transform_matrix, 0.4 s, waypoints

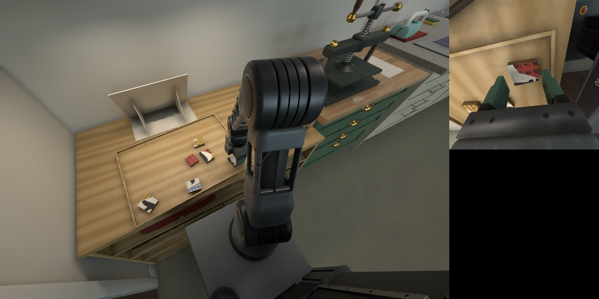R 349 -99 50, 0 0 -100, -100 -4 0, 62. Base. Head -27 54. Camera 5 133 666, 52 -27 -81, -46 -89 0
matrix: 0.036 -0.999 -0.001 0.349 -0.999 -0.036 0.001 -0.099 -0.001 0.001 -1.000 0.050; gripper: 0.062
base: 0.000 0.000 0.000
head: -0.476 0.943

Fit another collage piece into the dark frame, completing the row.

matrix: 0.037 -0.999 0.006 0.348 -0.999 -0.037 0.001 -0.101 -0.001 -0.006 -1.000 0.027
